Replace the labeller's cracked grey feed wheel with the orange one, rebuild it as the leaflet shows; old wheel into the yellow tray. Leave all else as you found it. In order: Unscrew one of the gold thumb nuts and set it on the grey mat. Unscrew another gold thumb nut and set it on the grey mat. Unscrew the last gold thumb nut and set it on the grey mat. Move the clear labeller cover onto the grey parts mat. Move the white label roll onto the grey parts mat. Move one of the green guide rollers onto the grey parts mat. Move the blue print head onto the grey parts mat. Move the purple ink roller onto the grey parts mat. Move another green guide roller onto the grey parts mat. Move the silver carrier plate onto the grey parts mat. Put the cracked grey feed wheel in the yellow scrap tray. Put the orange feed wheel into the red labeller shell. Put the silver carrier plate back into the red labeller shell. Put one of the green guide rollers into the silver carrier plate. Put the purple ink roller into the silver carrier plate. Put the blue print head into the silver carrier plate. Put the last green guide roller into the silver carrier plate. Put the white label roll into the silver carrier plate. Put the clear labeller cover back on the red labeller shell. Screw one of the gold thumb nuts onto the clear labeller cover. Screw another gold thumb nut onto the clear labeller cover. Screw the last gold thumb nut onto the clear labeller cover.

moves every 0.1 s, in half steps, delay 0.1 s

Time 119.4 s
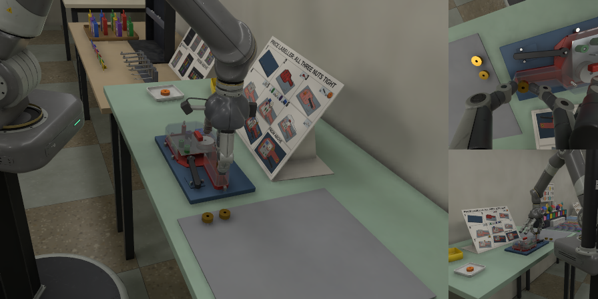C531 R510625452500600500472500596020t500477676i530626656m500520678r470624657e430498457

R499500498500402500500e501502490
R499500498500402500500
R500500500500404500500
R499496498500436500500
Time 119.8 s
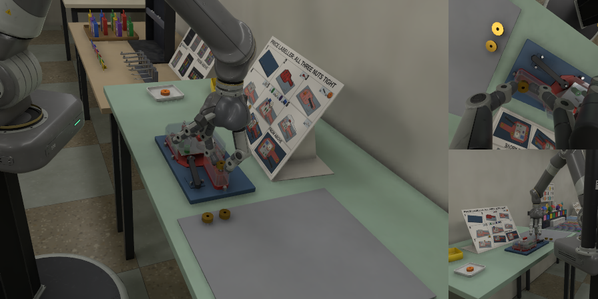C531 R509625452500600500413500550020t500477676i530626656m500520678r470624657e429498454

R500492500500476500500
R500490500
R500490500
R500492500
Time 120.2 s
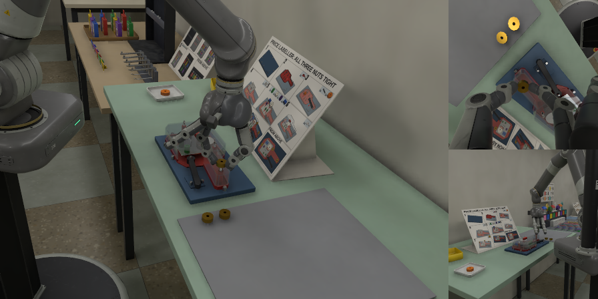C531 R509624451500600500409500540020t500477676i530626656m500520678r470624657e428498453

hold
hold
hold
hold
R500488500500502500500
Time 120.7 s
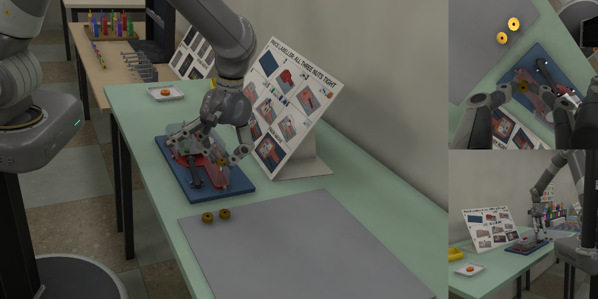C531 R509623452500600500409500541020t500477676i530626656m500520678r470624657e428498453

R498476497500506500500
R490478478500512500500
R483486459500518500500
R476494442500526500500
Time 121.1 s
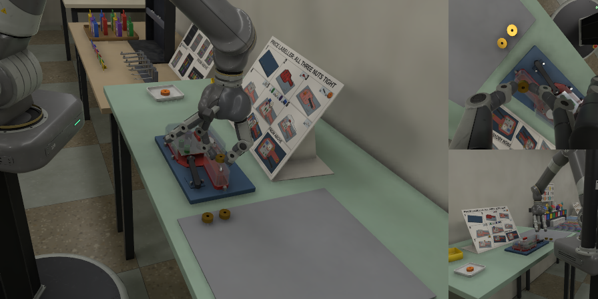C531 R507619447500600500413500549020t500477676i530626656m500520678r470624657e424496453

R468498430500532500500
R462500413501532502500
R456500400501530502500
R459506408498524501500
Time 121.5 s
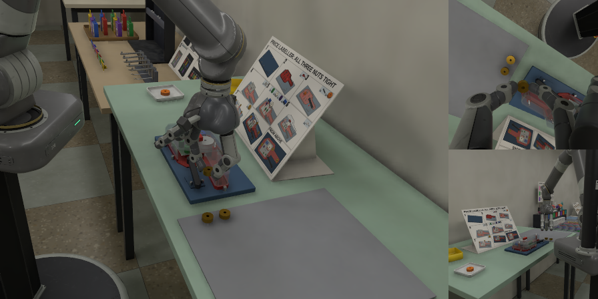C531 R499619428500600501427500568020t500477676i530626656m500520678r470624657e420495449

R468514430498516501500
R481534457498508501500
R491558475
R495572489
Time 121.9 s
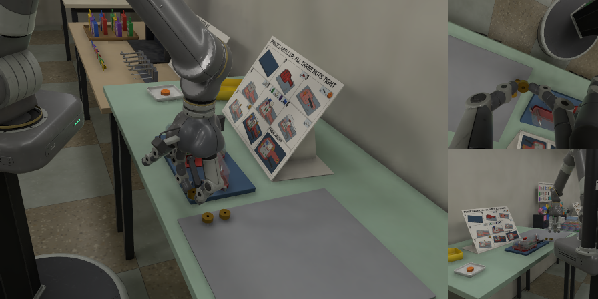C531 R494627417499600500432500574020t500477676i530626656m500520678r470624657e422496446

R499574498
R499558503
R500538500
R500516500
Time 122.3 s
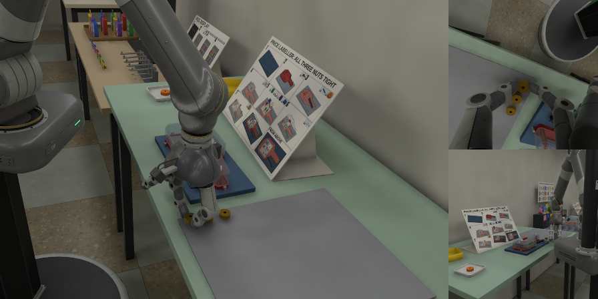C531 R494640416499600500432500574020t500477676i530626656m500520678r470624657e430500442

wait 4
R501502502
hold
hold
R501502502502500499500t500504499m500493498r500501499
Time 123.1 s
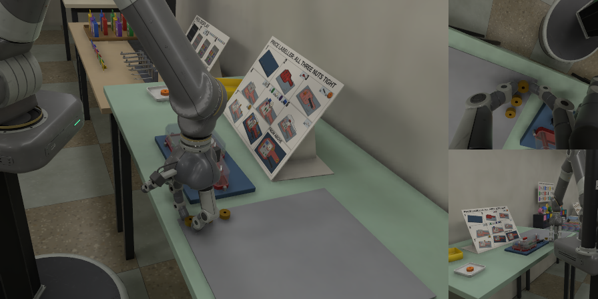C531 R494640416500600499432500574020t500478676i530626656m500520678r470624657e430500442

Rt500501500m500499500r500501500
Rt500498500m500501500
Rt500497500m500503500
Rt500496500m500504500
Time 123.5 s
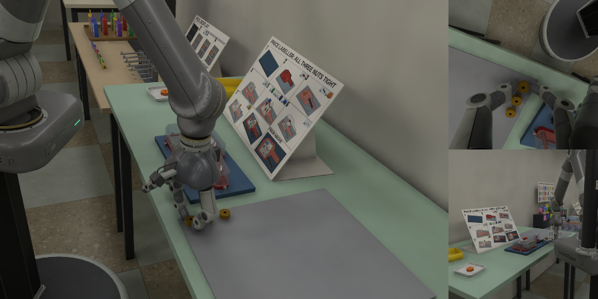C531 R494640417500600500432500574022t500476676i530626656m500522678r470624657e430500442

Rt500493500m500507500
Rt500492500i500499501m500507500
Rt500492500m500507500
Rt500493500m500506500
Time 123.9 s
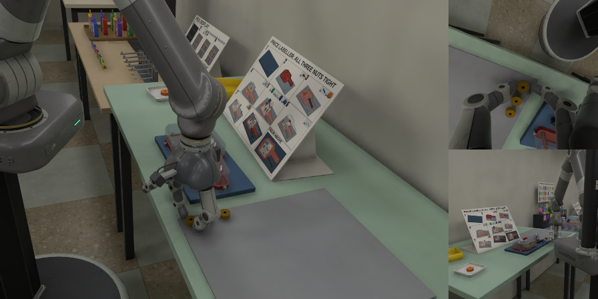C531 R494640417500600500432500574032t500471675i530626656m500527678r470625657e430500442

Rt500495501
R498494501t500498501m500502501
R498480501t500505499i500498502m500491498r500498502
R500460500500502500500t500516496i500495504m500476493r500493506
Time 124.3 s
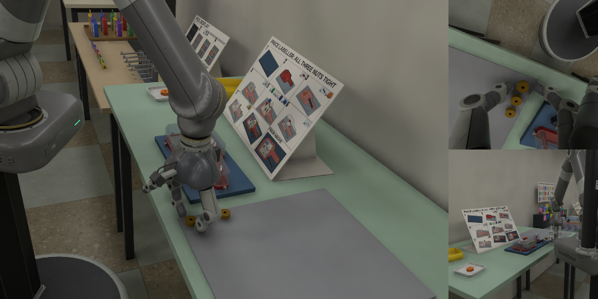C531 R494639417500600500432500574041t500467676i530625657m500531678r470625657e429500443

R500442500t500524492i500492507m500464486
R500442500t500499501i500501498m500506502r500502498
R500456500
R502474499
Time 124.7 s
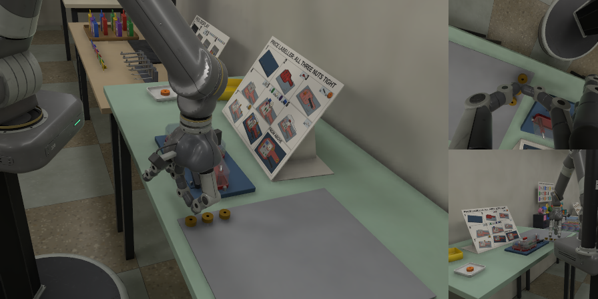C531 R494628417501600500433500574007t500480673i530621661m500511673r470621660e422496445

R502490499i500505496
R500498500
hold
Rt500499500i500504496
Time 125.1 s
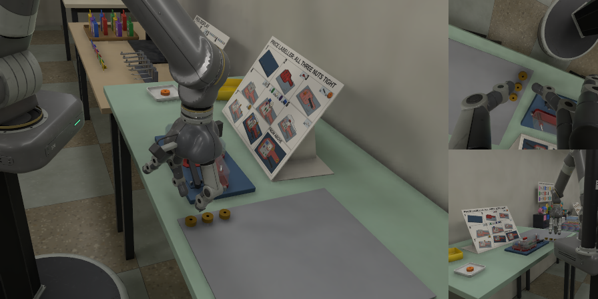C531 R494625417500600500433500574034t500471676i530622659m500528678r470625657e421496446

Rt500496502i500501499m500503502r500498502
Rt500481506i500493506m500518505r500491508
Rt500459506i500483512m500534504r500479515
Rt500445500i500474516m500552500r500472518
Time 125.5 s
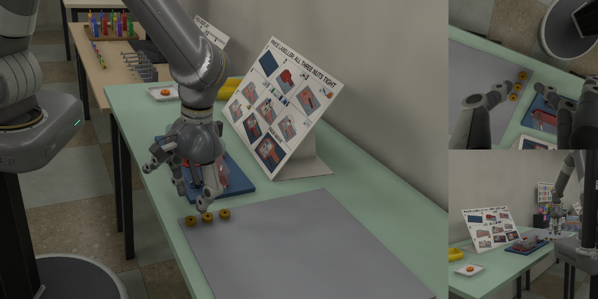C531 R494625417500600500433500574064t500456681i530616664m500543683r470617664e421496446

Rt500455497m500547496r500476514
Rt500472495i500483508r500483508
Rt500485495
hold
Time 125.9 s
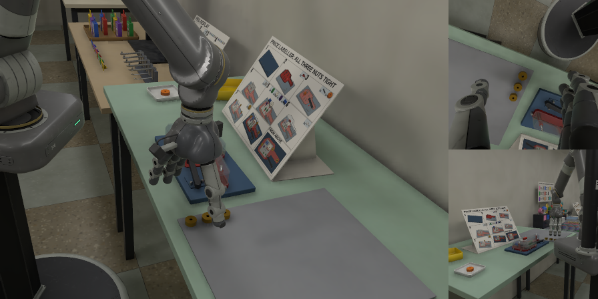C531 R494625417500600500433500574152t500412678i530592677m500589679r470592678e421496446

hold
R501480504
R500464514500502500500t500498499
R499466534500512500500
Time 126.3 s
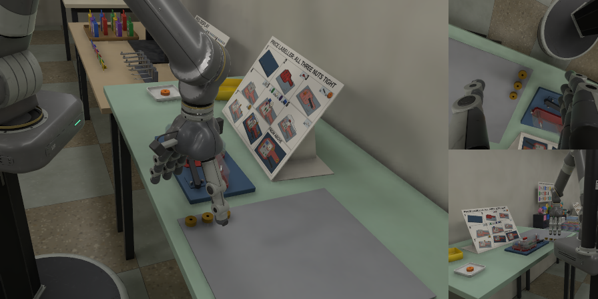C531 R494621418500600500434500575152t500408676i530591678m500590679r470590678e419495447

R498478556500526500500
R499490579501546502500
R499496597501560502500
R498498595500566500500
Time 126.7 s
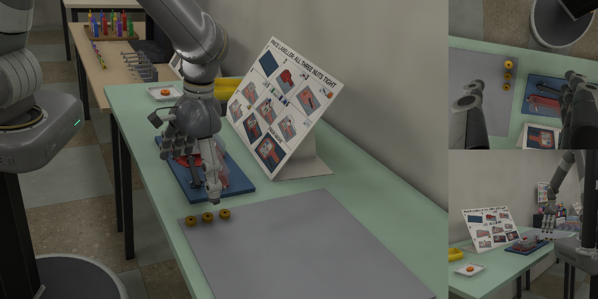C531 R494618435500600500461500592152t500408676i530591678m500590679r470590678e415493453

R496500589500570500500
R497500583500570500500
R498502580501570502500
R499500579503570501500
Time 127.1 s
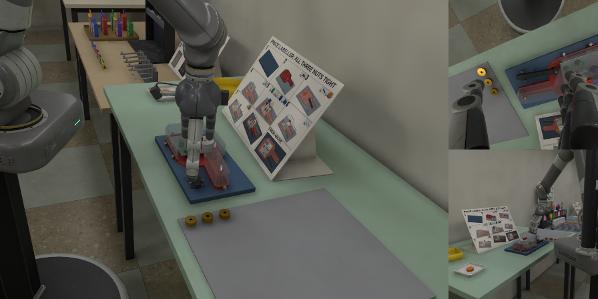C531 R493618454500600499515501599152t500408676i530591678m500590679r470590678e413492458

R499500582502570499500
R499500582500570500500
R497500583501570502500
R498500580503568501500
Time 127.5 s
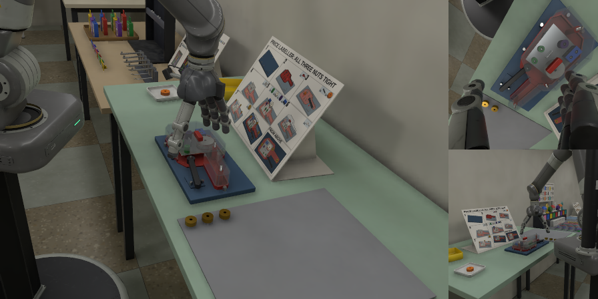C531 R493618473500600499565501576152t500408676i530591678m500590679r470590678e413492462

R499500575502564499500
R499500565502556499500
R500506550500538500500
R499510534500522500500
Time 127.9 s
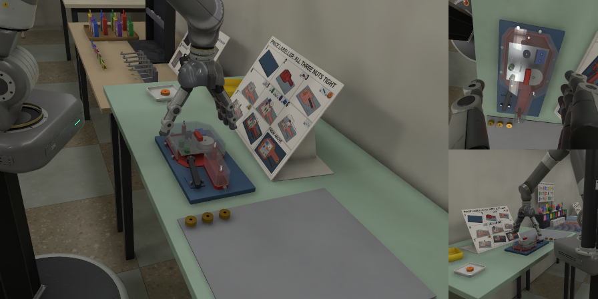C531 R493619487500600499590500544152t500408676i530591678m500590679r470590678e415493466

R499506517e503502512
R499502503502502499500
hold
hold
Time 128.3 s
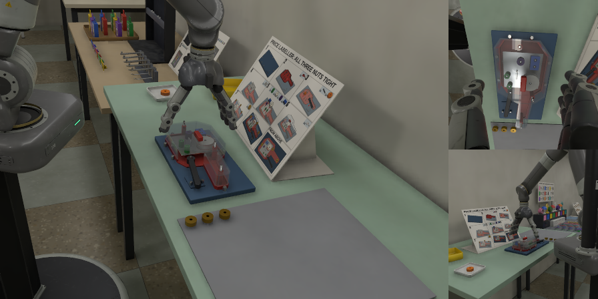C531 R493620489500600500592500539152t500408676i530591678m500590679r470590678e416493468

hold
R500514500
R500532500500502500500
R502544499
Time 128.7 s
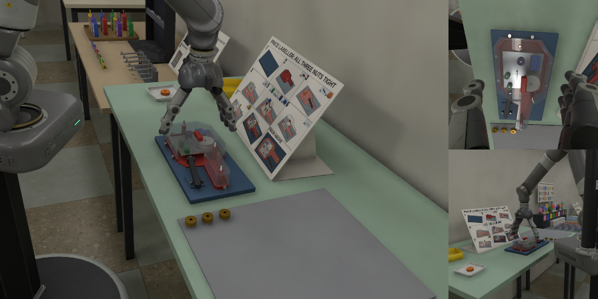C531 R493623489500600500592500539152t500408676i530591678m500590679r470590678e418494468

R500548500
R499540498
R499528498
R500514500
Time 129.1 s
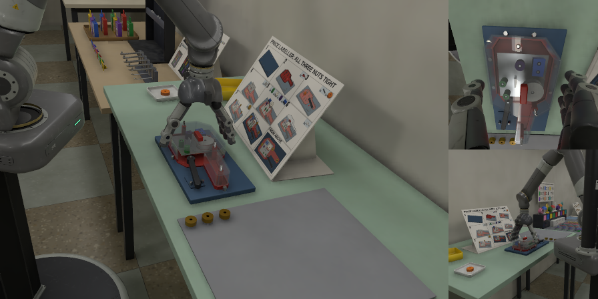C531 R493632489500600500592500539152t500408676i530591678m500590679r470590678e423496470

hold
hold
Rt500504500i500496500m500497499r500495500
Rt500512500i500488500m500489499r500488500
Ri500488500r500488500
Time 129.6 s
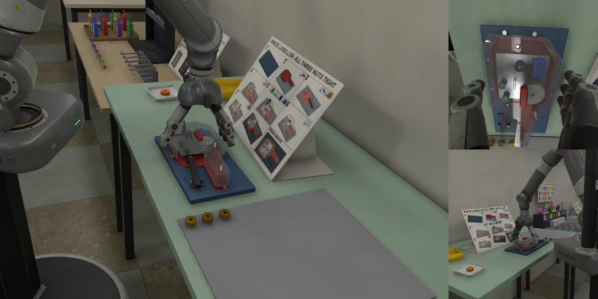C531 R493633489500600500592500539150t500412677i530586679m500585679r470585678e423496470

Rt500510500i500489500m500489500r500489500
Rt500508500i500489500m500488500r500489500
Rt500507500i500490500r500496500
Rt500496500i500501500m500500499r500501500
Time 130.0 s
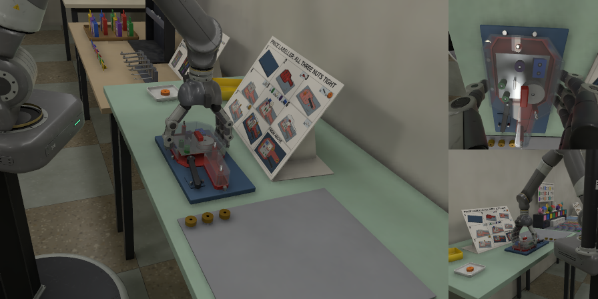C531 R493633489500600500592500539129t500420676i530573678m500573678r470573678e423496470

Rt500504502i500500501m500500501r500499500
Rt500513503i500496501m500495501r500493501
Rt500521504i500489502m500489502r500489502
R500498500
R500490500t500521502i500486501m500486501r500486501
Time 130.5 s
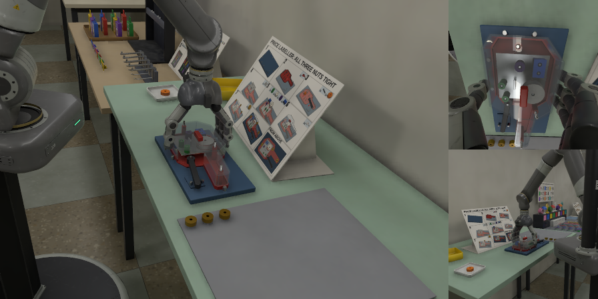C531 R493633489500600500592500539128t500422677i530573679m500573678r470573678e423496470

R500482500
R500478500r500486501
R500478500i500488501
R500486500
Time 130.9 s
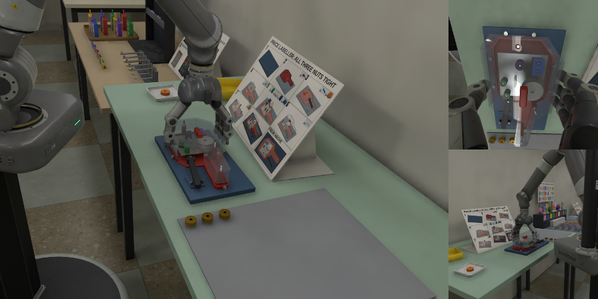C531 R493629489500600500592500539128t500421676i530572679m500572678r470572678e420495469

hold
hold
hold
R499490498
